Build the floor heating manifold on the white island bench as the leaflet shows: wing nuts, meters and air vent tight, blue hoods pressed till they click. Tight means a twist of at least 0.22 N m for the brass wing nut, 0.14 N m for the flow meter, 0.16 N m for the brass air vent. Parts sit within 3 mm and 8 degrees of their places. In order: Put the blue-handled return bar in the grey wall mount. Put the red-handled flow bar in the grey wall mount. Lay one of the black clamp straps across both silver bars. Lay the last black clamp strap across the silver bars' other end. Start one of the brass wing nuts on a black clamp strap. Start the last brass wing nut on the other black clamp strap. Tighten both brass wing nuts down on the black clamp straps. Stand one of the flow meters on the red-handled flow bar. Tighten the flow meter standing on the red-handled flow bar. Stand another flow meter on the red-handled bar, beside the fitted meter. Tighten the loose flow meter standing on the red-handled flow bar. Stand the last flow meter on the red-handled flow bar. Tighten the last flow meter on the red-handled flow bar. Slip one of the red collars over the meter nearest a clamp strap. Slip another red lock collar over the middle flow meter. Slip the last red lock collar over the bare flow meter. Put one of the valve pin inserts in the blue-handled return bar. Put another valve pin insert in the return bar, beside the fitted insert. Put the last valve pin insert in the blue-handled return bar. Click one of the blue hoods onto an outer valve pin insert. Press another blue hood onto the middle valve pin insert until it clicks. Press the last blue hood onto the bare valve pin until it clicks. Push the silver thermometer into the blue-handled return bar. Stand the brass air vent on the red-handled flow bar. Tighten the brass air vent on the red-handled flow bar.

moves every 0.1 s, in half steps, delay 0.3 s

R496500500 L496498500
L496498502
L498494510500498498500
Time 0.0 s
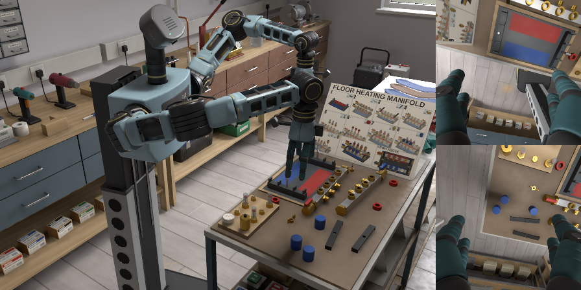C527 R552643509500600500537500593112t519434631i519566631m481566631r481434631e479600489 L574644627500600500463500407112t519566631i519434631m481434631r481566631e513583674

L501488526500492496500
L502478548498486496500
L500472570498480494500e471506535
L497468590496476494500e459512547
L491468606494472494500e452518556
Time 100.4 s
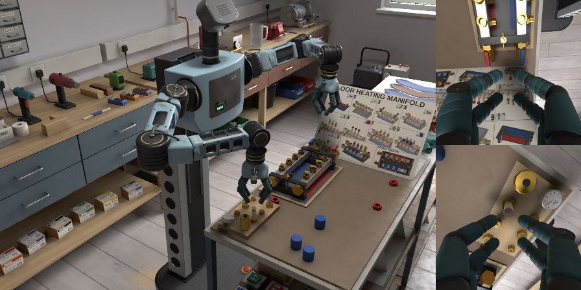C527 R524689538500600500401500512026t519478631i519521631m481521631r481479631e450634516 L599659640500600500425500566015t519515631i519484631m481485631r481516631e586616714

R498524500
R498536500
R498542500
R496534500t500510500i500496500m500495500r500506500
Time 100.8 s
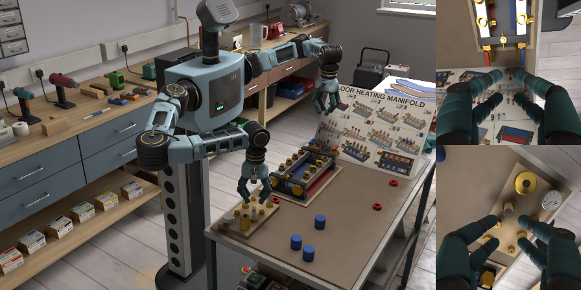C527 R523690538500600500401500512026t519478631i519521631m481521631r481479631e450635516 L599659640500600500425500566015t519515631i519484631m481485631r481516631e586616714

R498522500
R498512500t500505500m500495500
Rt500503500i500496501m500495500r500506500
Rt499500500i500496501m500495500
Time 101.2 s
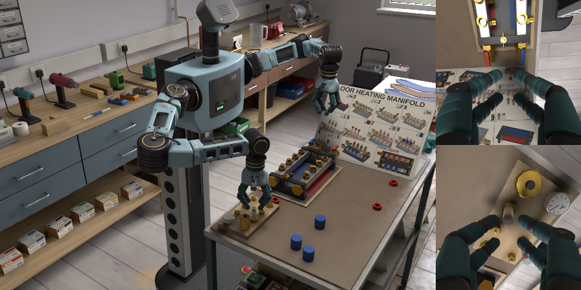C527 R523696537500600500401500512017t519485631i519518631m481518631r481482631e450637517 L599659640500600500425500566015t519515631i519484631m481485631r481516631e586616714

Rt500501500i500496500
Rt500506498i500493497m500493497r500507497
Rt500515493i500480490m500481490r500519490
Rt500520490i500473485m500475485r500526485
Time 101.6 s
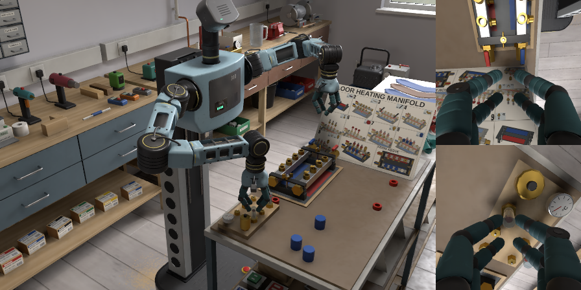C527 R523697537500600500401500512014t519486631i519516632m481513631r481488631e450637517 L599659640500600500425500566015t519515631i519484631m481485631r481516631e586616714

Rt500516492i500476488m500482490r500518490
R498492502t500515494i500477489m500486493r500515492
R500462502498496500500t500514494
R504430506498488500500t500510496i500484493m500492496r500508496
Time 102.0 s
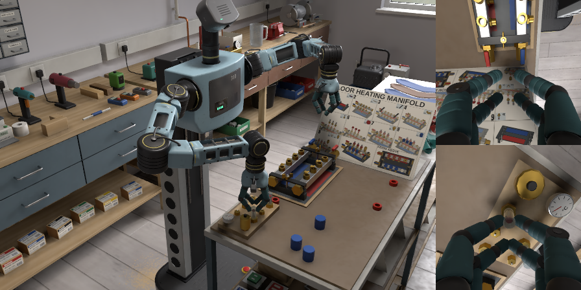C527 R523697537500600500401500512010t519489630i519514631m481506628r481495628e450637517 L599659640500600500425500566015t519515631i519484631m481485631r481516631e586616714

R527416523500450500500t500506498i500490496m500498499r500502499
R551420544500408500500t500507497i500488495m500496498r500504498e572482494
R572436562500374500500t500509497i500486494m500494497r500506497e602488499
R582450571500358500500t500510496i500484493m500491496r500509496e614486504
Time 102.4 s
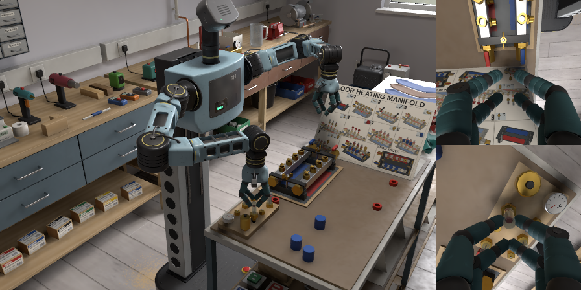C527 R524689538500600499400500504011t519488630i519515631m481506628r481495628e451635516 L599659640500600500425500566015t519515631i519484631m481485631r481516631e586616714

R586460573500350500500t500512495i500481492m500489495r500511495e616492512
R584466575500348500500t500513495i500479491m500487494r500513494e615494520
R584470573500348498500t500513494i500479490e613490528
R584474575500348498500i500480491m500488494r500512494
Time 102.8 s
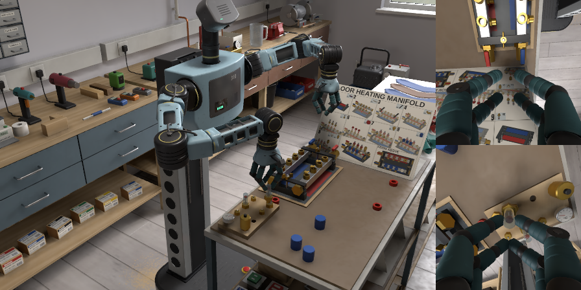C527 R537680548500600500422500437011t519488631i519515631m481506628r481495628e468633516 L600659640500600500425500566015t519515631i519484631m481485631r481516631e586616714

R584478573500348498500t500512495i500481491m500489494r500511494
R584482573500348498500t500511496i500482492m500490495r500510495
R586484573500346498500t500510496
R586488573500346498500i500483493m500491496r500509496
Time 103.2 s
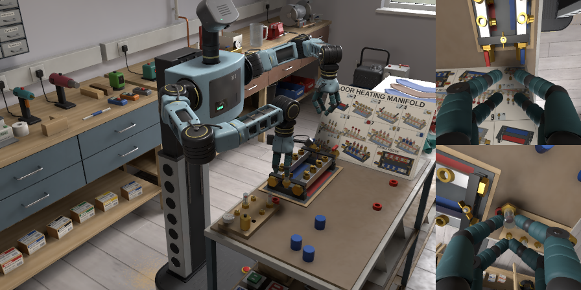C527 R551676560500600500494500400010t519489630i519515631m481506628r481495628e486631521 L599659640500600500425500566015t519515631i519484631m481485631r481516631e586616714

R584490573500346498500
R584494573500348498500t500510496i499484493m500492496r500508496
R582498573500350498500t500509496
R580506569500356498500i499485494m500493497
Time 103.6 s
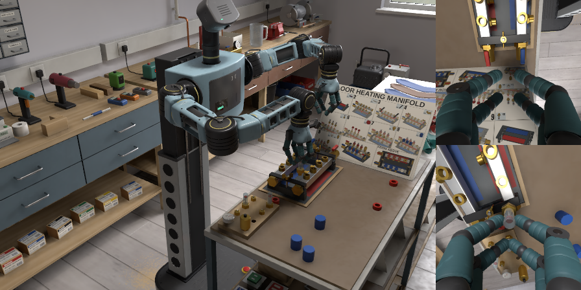C527 R565674571500600500571500430010t519488631i519515631m481506628r481495629e501629531 L600659640500600500425500566015t519515631i519484631m481485631r481516631e586616714

R568516558500378496500r500507497
R551524544500406496500i499485494
R531520525500442496500i499484493m500492496r500508496
R514514512500470498500
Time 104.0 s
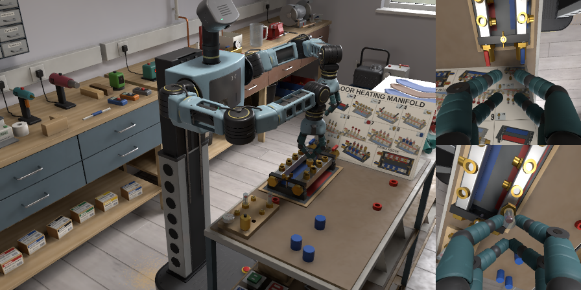C527 R578674583500600500600500501011t519488631i519515631m481506629r481495629e513627543 L600659640500600500425500566015t519515631i519484631m481485631r481516631e586616714

hold
hold
hold
R496498498
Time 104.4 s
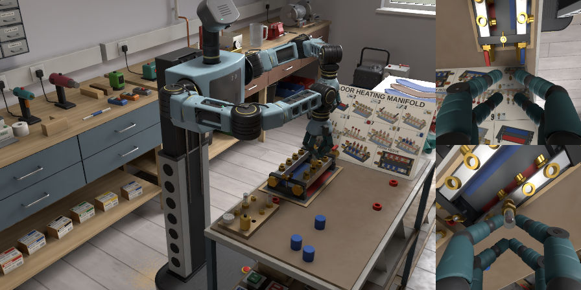C527 R582677586500600499596500526011t519488631i519515631m481506628r481495629e516628547 L600659640500600500425500566015t519515631i519484631m481485631r481516631e586616714

R496502498502500498500
R494508498
R494514498502500498500
R494518500502500498500
R496516500
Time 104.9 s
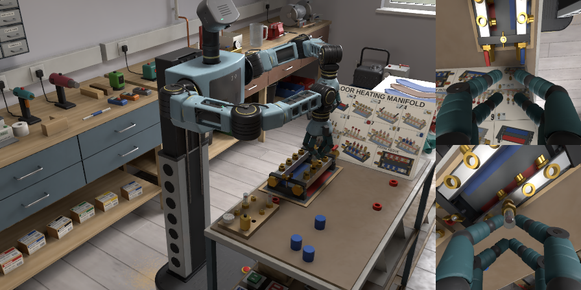C527 R582678586501600500596499527011t519488631i519515631m481506628r481495629e516628547 L600659640500600500425500566015t519515631i519484631m481485631r481516631e586616714

Ri499483493m500491496
hold
hold
hold
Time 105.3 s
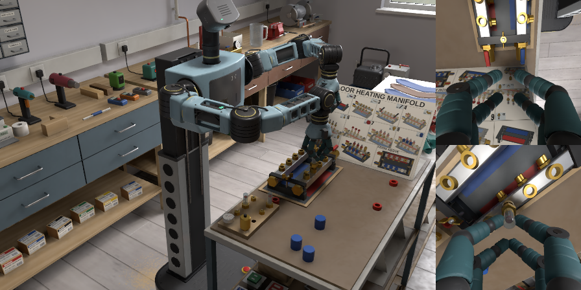C527 R582680586502600501596498527011t519488631i519515631m481506628r481495629e515630546 L600659640500600500425500566015t519515631i519484631m481485631r481516631e586616714

R496502498
R494506498500508500500
R488506500500548500500
R482504501500596500500
R476502503500632500500
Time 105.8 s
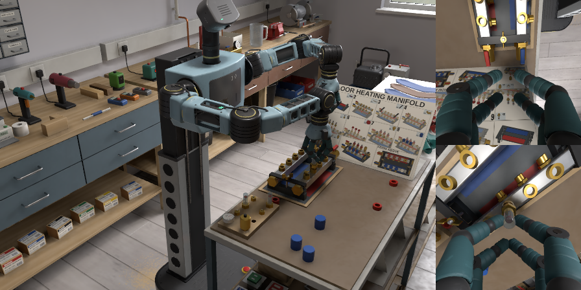C527 R582681586502600501597498526011t519488631i519515631m481506628r481495629e515630546 L600659640500600500425500566015t519515631i519484631m481485631r481516631e586616714

R474502507500650500500t500510496i499483492r500509495
R476502513500656500500i499482492
R479502517500660500500
R483502521500660500500i499482492m500490495r500510495e502518508
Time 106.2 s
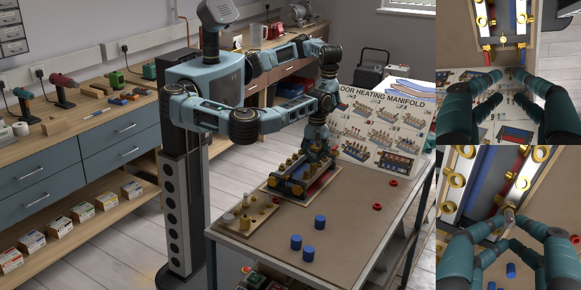C527 R579681586502600500595498468010t519488630i519515631m481506628r481495629e514631545 L599659640500600500425500566015t519515631i519484631m481485631r481516631e586616714

R487502522502660500500t500511496i499482492
R493502524502660500500i499482492
R497502524500660500500i499482492
R503502524500660500500i499482492
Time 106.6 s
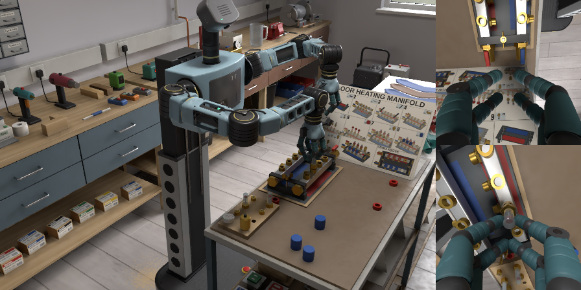C527 R577681589501600498536498407010t518488630i519515631m481506628r481495628e514633545 L600659640500600500425500566015t519515631i519484631m481485631r481516631e586616714

R507502522500660500500t501510496i499482492
R513502518500660500500i498483492m500491495r500509495
R517502515502658500500i498483492
R518502509502658500500i498483493m500491496r500509496e513514528
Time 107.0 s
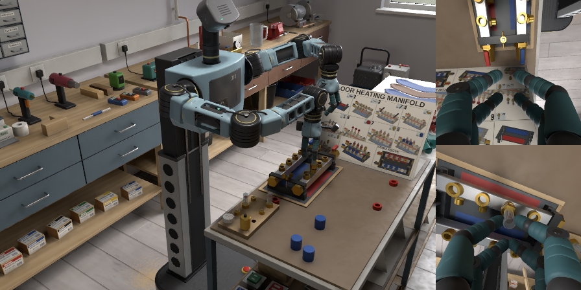C527 R577681593500600498452499412010t518488631i519515631m481506628r481495628e516634548 L600659640500600500425500566015t519515631i519484631m481485631r481516631e586616714

R520502505502660500500i498483493e511514526
R522502499500660500500i498482492m500490495r500510495e511518528
R520502495500660500500i498482492e509512522
R518502489500660500500t500510496i498482492e507514518
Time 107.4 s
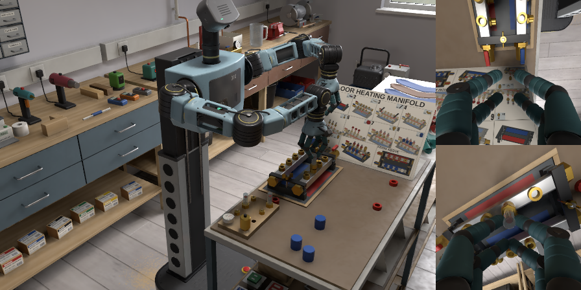C527 R581682595499600500402499480010t519488631i519515631m481506628r481495628e518636552 L599659640500600500425500566015t519515631i519484631m481485631r481516631e586615714

R516500485500660500500i498482492m500491495
R511502482502660500500i498482492r500509495
R507502478502660500500i498482492
R503502476500660500500i498482492
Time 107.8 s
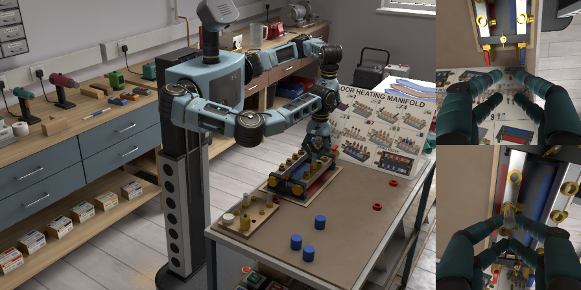C527 R584682594499600501421499562010t519488631i519515631m481506628r481495628e519638555 L600659640500600500425500566015t519515631i519484631m481485631r481516631e586615714

R499502476500658500500i498482492m500490495r500510495
R493502476500658500500t500511496i498481492
R489502478500652500500i498481492
R489500484500612500500i498481492
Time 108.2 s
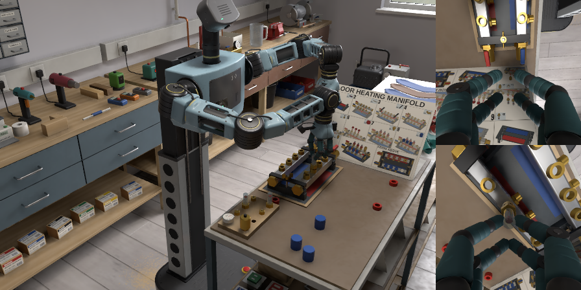C527 R586682590500600502497498600010t519488631i519515631m481506628r481495628e518640555 L600659640500600500425500566015t519515631i519484631m481485631r481516631e586615714

Ri498481491
R496500496500526498500i498481492
Ri498482492
Rt500510496i498482492
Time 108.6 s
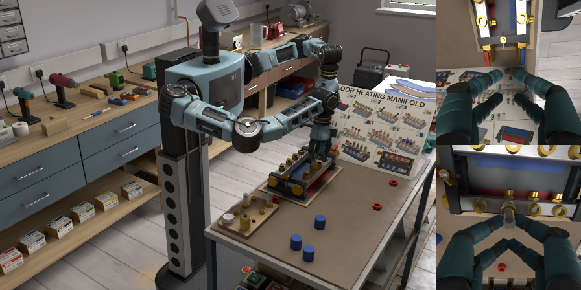C527 R585682587501600501559498580010t518488631i519514631m481506628r481495628e517642553 L599659640500600500425500566015t519515631i519484631m481485631r481516631e586615714

Ri498482492m500491496r500509495
Ri498483492
R498502500500498500500t500505498i499491497m500495498r500505498
R500500500498496502500t501500500i500500501m500499500r500500501
R500500500498492502500t500498500i500502500m500502500r500498500
R500500502498490502500t500496500i500504500m500504500r500496500
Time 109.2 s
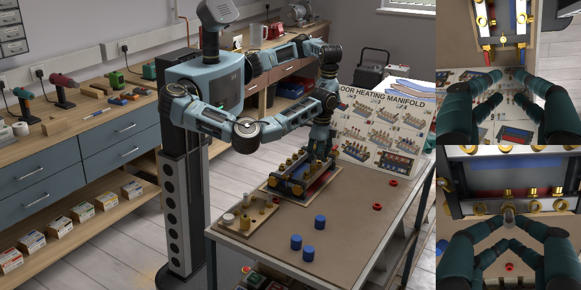C527 R584682587501600501562498578010t518488631i519514631m481506628r481495628e517642553 L599659640500600500425500566015t519515631i519484631m481485631r481516631e586615714

R502500506498466500500t500494500i500506499m500507500r500492500
R502498512498424500500t500494500m500508502r500491502
R503498518500384498500t500497500i500501500m500508502r500491502
R501498522500360500500m500506502e508486512
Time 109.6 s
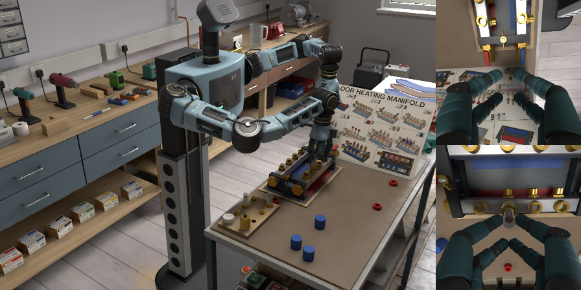C527 R585682587500600501559500581016t519485631i519517631m481509629r481492629e517642554 L600659640500600500425500566015t519515631i519484631m481485631r481516631e586615714

R497498522500350500500r500496501e506490510
R493498522500348500500
R487498522500346500500
R483498521500346498500m500501500
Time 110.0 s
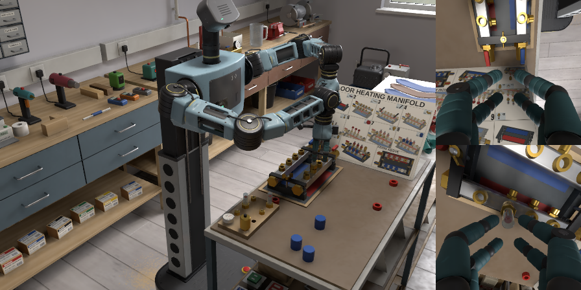C527 R586682590500600500503500600023t519481631i519520631m481517631r481483631e519639555 L600659640500600500425500566015t519515631i519484631m481485631r481516631e586616714

R479500517500346498500
R476498513500346500500
R474500507500346500500
R474498501500346500500
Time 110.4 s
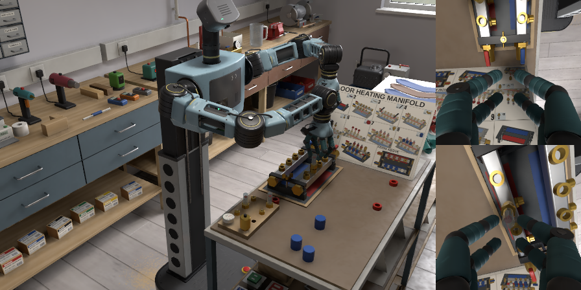C527 R584682594500600500427500569023t519481631i519519631m481518631r481482631e519638554 L600659640500600500425500566015t519515631i519484631m481485631r481516631e586615714

R472500497500346500500
R474498491500346500500
R476500487500346500500e489494478
R479498483500346500500e487496478
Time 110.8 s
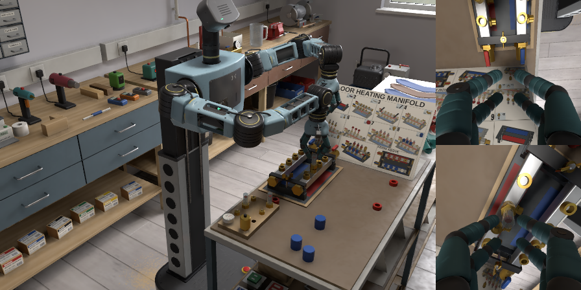C527 R581682595501600500400501491023t519481631i519519631m481519631r481481631e517636551 L600659640500600500425500566015t519515631i519484631m481485631r481516631e586615714

R483498481500346500500e487498480
R487498478500346500500
R491500476500346500500
R495500474498346500500
